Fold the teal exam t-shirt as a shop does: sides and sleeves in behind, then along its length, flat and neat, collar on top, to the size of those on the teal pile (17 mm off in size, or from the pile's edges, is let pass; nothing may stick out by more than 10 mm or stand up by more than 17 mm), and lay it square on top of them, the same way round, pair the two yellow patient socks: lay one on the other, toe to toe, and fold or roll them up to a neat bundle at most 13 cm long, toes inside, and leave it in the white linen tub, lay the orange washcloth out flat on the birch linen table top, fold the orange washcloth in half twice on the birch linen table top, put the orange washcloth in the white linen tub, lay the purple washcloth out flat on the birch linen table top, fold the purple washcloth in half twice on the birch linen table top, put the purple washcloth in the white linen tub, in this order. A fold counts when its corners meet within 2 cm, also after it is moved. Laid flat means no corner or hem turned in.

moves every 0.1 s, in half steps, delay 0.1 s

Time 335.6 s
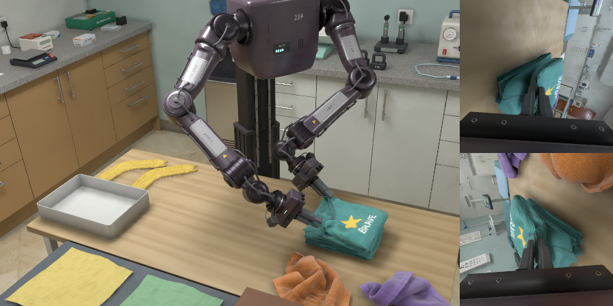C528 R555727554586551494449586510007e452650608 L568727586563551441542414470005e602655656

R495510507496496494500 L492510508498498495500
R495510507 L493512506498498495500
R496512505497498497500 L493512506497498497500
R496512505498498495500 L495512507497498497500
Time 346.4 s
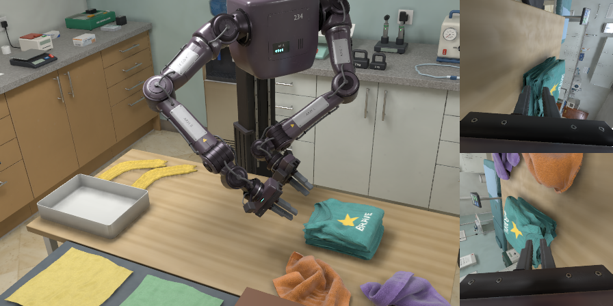C528 R536721557578562493438578506012e438639612 L554729601569544443536410474021e591660658

R511494500510518507500
R511494500513522501500
R509496500514524502500
R511494500517526501500
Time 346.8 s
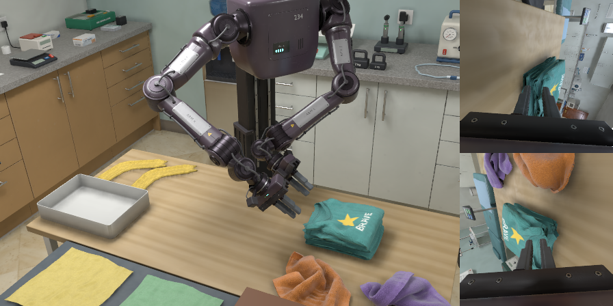C528 R538719557573568489435573520012e438639611 L554729601569544443536410474021e590660658

R511496500517526501500
R511496500517528501500
R509494500517528501500
R508496501517528501500
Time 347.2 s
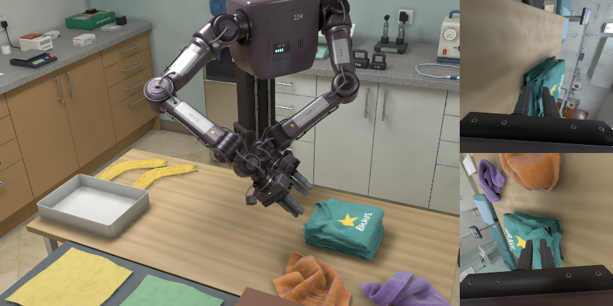C528 R541719556569570483441568542012e439640612 L554729601569544443536410474021e590660658

R508496501519530502500
R505498502519530502500
R506496501517530501500
R508496501517530501500
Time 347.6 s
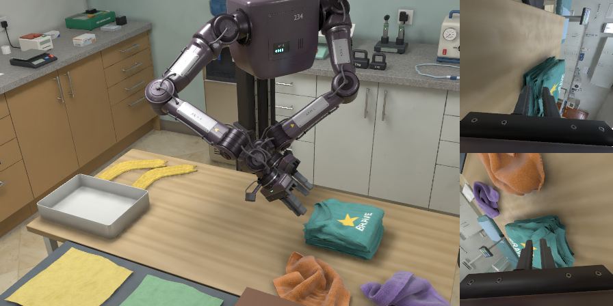C528 R542718556565573479450561562012e440642612 L554729601569544443536410474021e590660658

R507498503519530502500
R505498502519530502500
R506496501520530500500
R508498501520530500500
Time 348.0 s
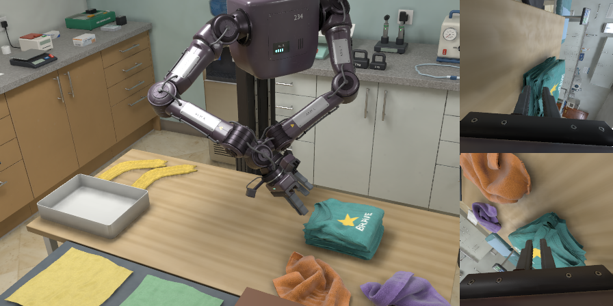C528 R543718555558578475469549581012e442644612 L554729601569544443536410474021e590660658

R508498501519530502500
R509498504519528502500
R507498503517528501500
R510498502517528501500
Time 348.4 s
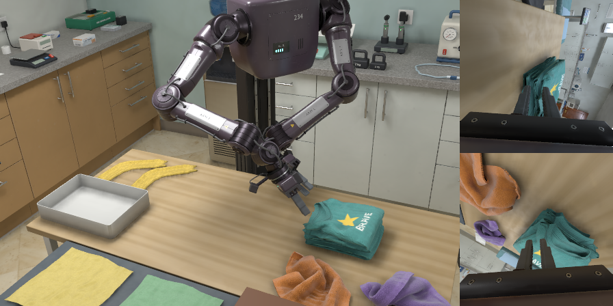C528 R545718555553581474486538592012e445647611 L554729601569544443536410474021e590660658

R510498502516528503500
R512500503516528503500
R514498504517528501500e530508487
R514498502517526501500
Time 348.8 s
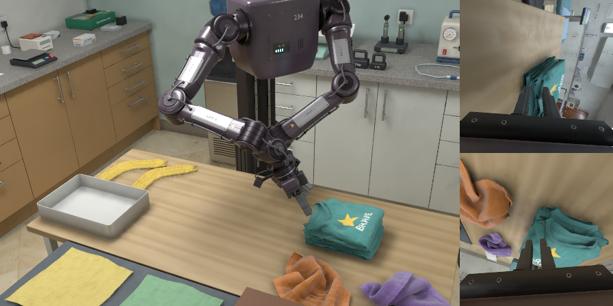C528 R547718555545585475509524597012e450651610 L554729601569544443536410474021e590660658

R513500501517526501500
R514500504515524500500
R514498502514524502500
R516498503514522502500
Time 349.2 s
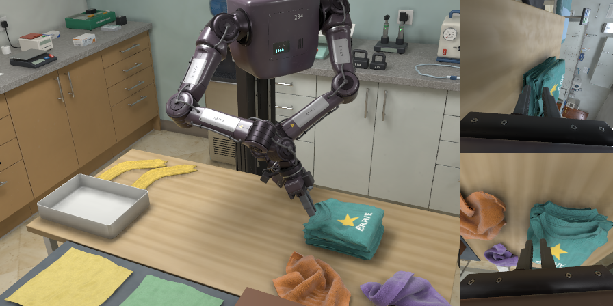C528 R550719555541589477528511595012e456653608 L554729601569544443536410474021e590660658

R516498503513520501500
R516500503513520501500
R522508501508514501500
R529520498505506504500
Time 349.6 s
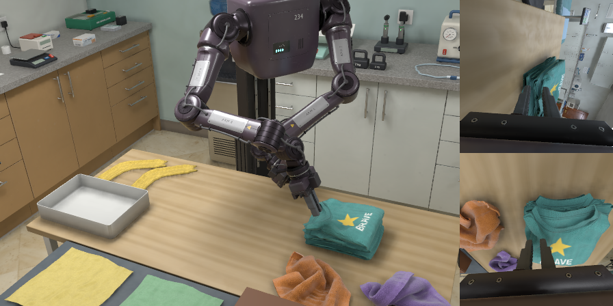C528 R554719555536591481544502590012e463655607 L554729601569544443536410474021e590660658

R535530496
R537534494501500503500
R523524497501500503500
R508506501
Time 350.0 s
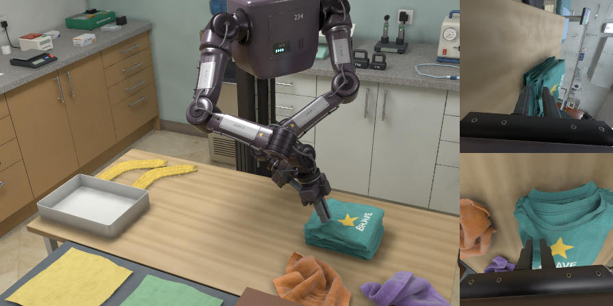C528 R561725554534593482546500589012e473657605 L554729601569544443536410474021e590660658

hold
hold
hold
hold
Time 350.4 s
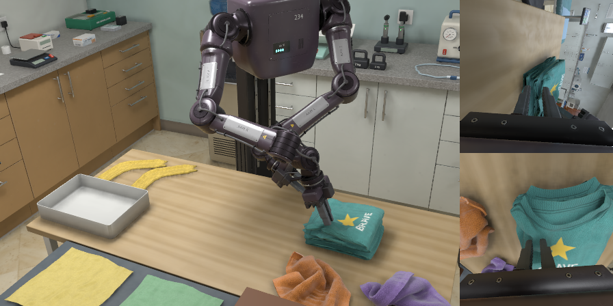C528 R562726553533593483546500589012e474657605 L554729601569544443536410474021e590660658

R501504503
R501508503
R500510504
R500508504
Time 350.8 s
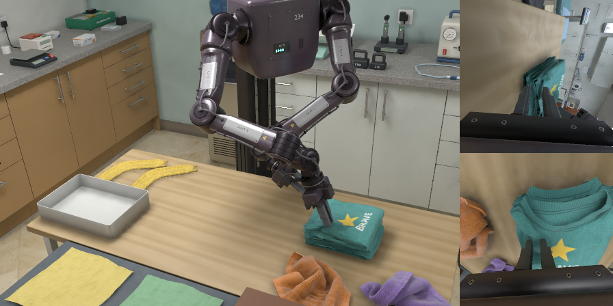C528 R562727553533593483546500589012e474657605 L554729601569544443536410474021e590660658

R501508503
R501510503
R501510503
R501508503
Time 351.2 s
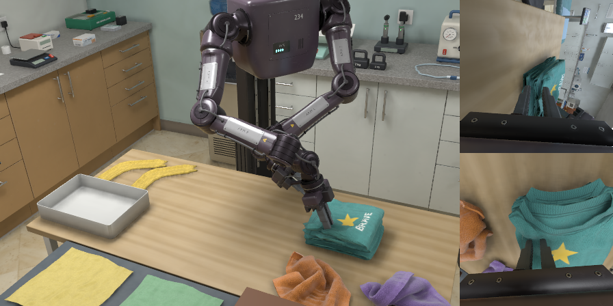C528 R562730553533593483546500589012e474657606 L554729601569544443536410474021e590660658

R501508503
R498510504
R498510504
R499508502
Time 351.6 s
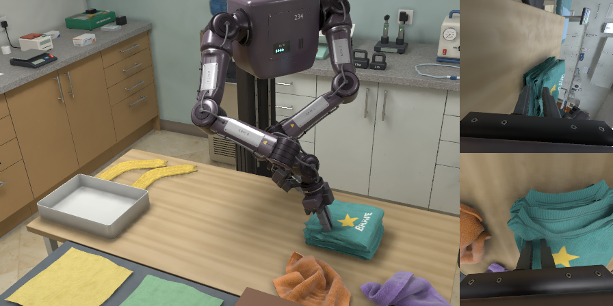C528 R562732553533593483546500589012e475658606 L554729601569544443536410474021e590660658

R501508503
R501510503
R501510503
R499510502
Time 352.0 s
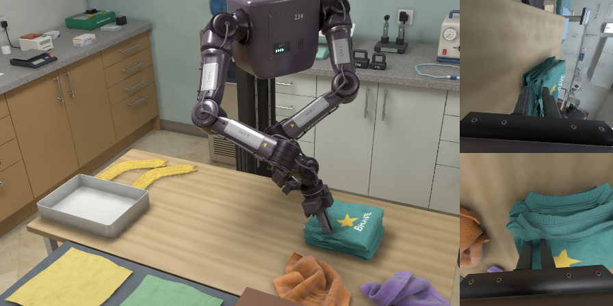C528 R562735553533593483546500589012e475658606 L554729601569544443536410474021e590660658

R499510502
R501508503
R501504503
hold
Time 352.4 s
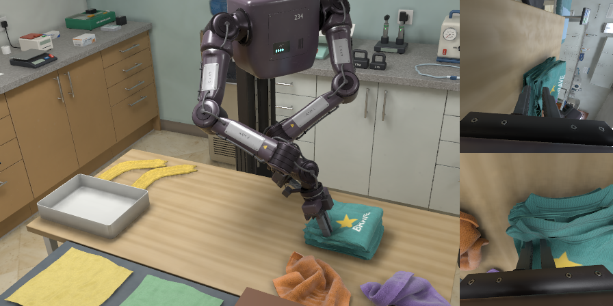C528 R562737553533593483546500589012e476659607 L554729601569544443536410474021e590660658

hold
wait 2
R501498503499498502528
R501482503
R504462502500500500500
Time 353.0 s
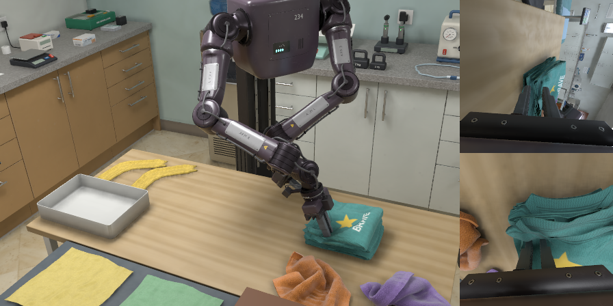C528 R562736553533593483546501589012e476659607 L554729601569544443536410474021e590660658

R507450499
R516446494
R534446487
R553450479
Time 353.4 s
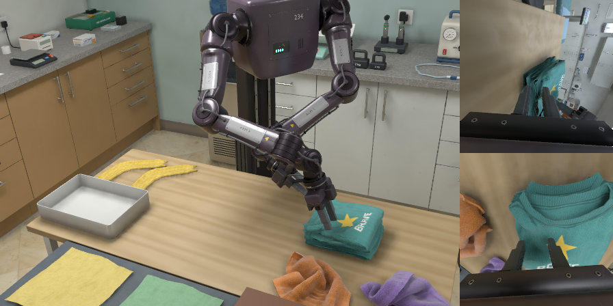C528 R564726552533593483546500589040e476657605 L554729601569544443536410474021e590660658

R560466478
R561484476
R558496477
R555500478
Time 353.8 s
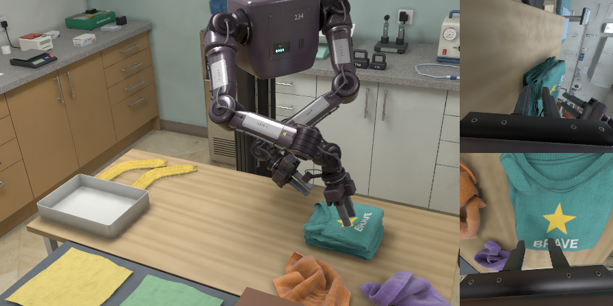C528 R577720546533593483546500589040e489653600 L554729601569544443536410474021e590660658

R547506481
R539506486
R522502494
hold
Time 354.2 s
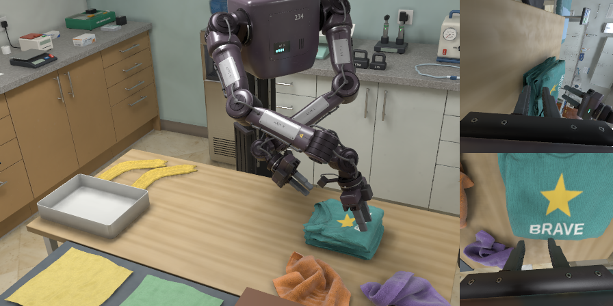C528 R586722542533593483546500589040e502649599 L554729601569544443536410474021e590660658

hold
R498498504
R501500503
R501510503
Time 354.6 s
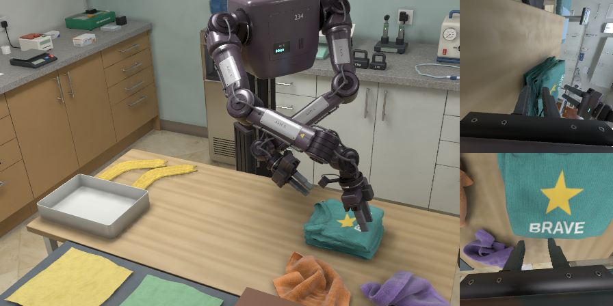C528 R587722542533593483546500589040e503648599 L554729601569544443536410474021e590660658

R498522504
R498530505
R497534503
R497530503
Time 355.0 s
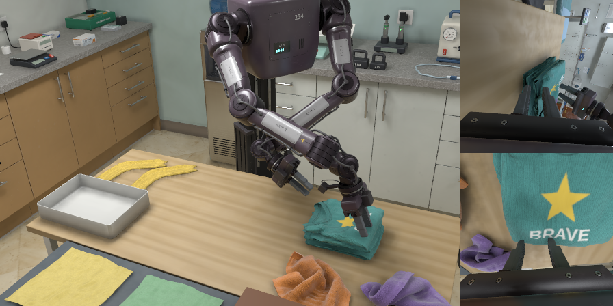C528 R587728542533593483546500589040e504649600 L554729601569544443536410474021e590660658

R498524505
R498514504
hold
hold
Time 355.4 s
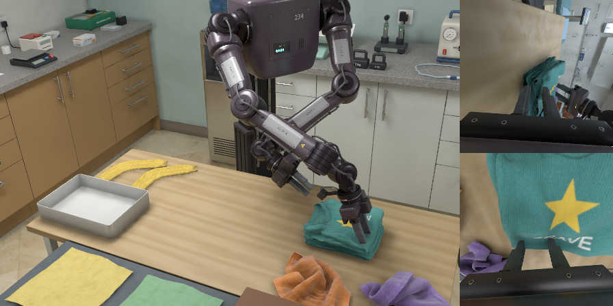C528 R586733542533593483546500589040e506650601 L554729601569544443536410474021e590660658

R500496504
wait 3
R500502504
R500506504
R501508503
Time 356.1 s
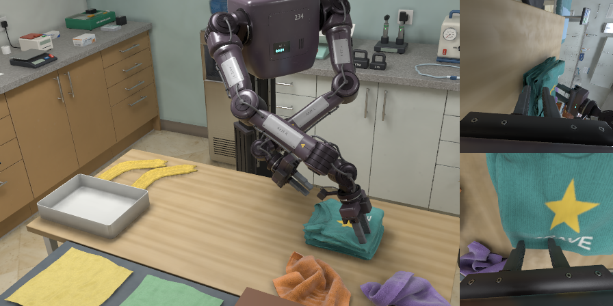C528 R586733542533593483546500589040e506650601 L554729601569544443536410474021e590660658

R501508503
R498508504
R500508504
R500508504
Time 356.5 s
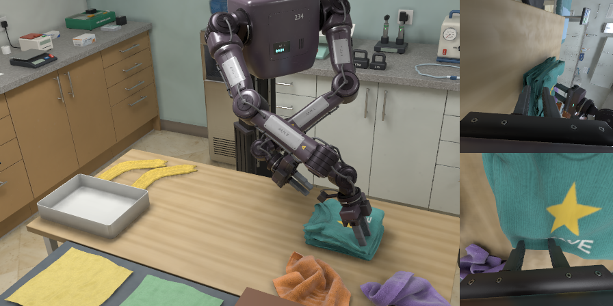C528 R586735542533593483546500589040e507650602 L554729601569544443536410474021e590660658

R500506504
R498508504
R498508504
hold
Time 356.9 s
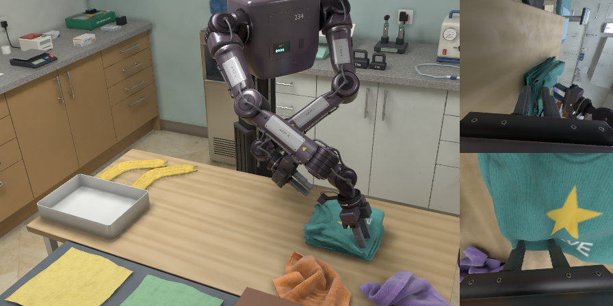C528 R586737542533593483546500589040e508650602 L554729601569544443536410474021e590660658

hold
hold
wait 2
R498482505
R498462505
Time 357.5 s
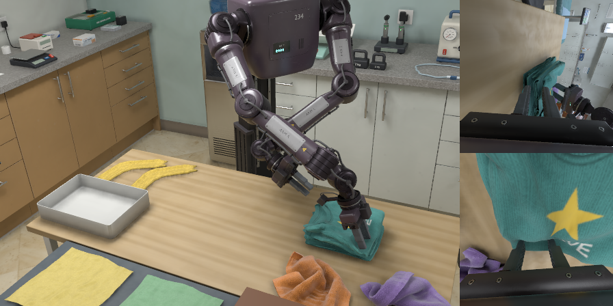C528 R586737542533593483546500589040e509650602 L554729601569544443536410474021e590660658

R498450504
R502446510
R511444524
R521446542501502498500
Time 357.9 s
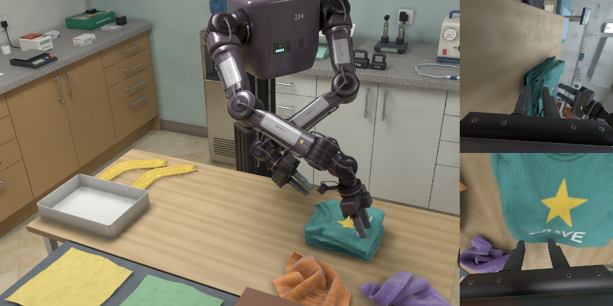C528 R587726543533593483546500589040e503650601 L554729601569544443536410474021e590660658

R527464553
R528482556e506506507
R529496554
R528502551
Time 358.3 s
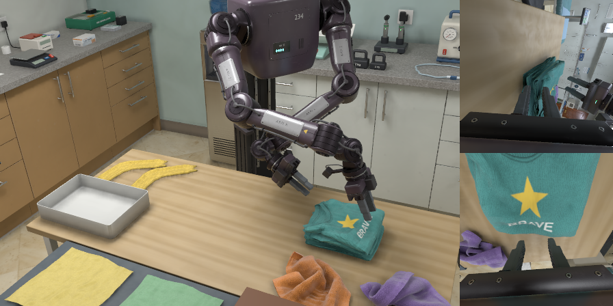C528 R592720553534593482547500588040e501652602 L554729601569544443536410475021e590660658

R527506549
R522506540
R511504524
R504500511
